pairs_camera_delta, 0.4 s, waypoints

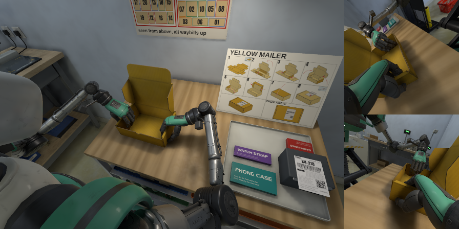R -28 107 704, -36 82 45, -91 -41 1, 4, tips 18 33 123, 22 54 125, 4 51 126, -12 49 122, -28 74 109. L -235 48 775, 6 68 73, -95 -20 26, 16, tips 14 -36 122, 21 -67 125, 4 -68 124, -13 -69 121, -28 -67 110. Base. Camera 1392, -9 -67 -73

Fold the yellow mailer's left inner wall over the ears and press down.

R: position x=+0 y=+10 z=+8 rotation rx=-2.6 ry=-0.3 rz=+0.9 grip=-4 thumb thumb_x=-2 thumb_y=+16 thumb_z=-5 index index_x=-1 index_y=-9 index_z=-4 middle middle_x=+1 middle_y=-6 middle_z=-3 ring ring_x=+1 ring_y=-3 ring_z=-1 little little_x=+0 little_y=+0 little_z=+0 | L: position x=-1 y=+0 z=+3 rotation rx=-0.2 ry=-0.4 rz=+0.3 grip=-16 thumb thumb_x=+5 thumb_y=-29 thumb_z=-14 index index_x=+0 index_y=+18 index_z=-5 middle middle_x=+0 middle_y=+8 middle_z=-2 ring ring_x=+1 ring_y=+4 ring_z=+0 little little_x=+0 little_y=+3 little_z=+0
